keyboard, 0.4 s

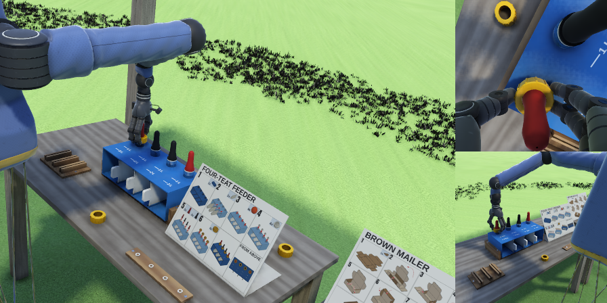R -254 908 1952, 0 100 0, -33 0 -94, 49, tips 0 -33 177, 15 38 178, -15 37 178. Base. Camera 1093, 6 43 90, 99 -14 0

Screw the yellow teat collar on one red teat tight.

> d3 s2 e44 x15
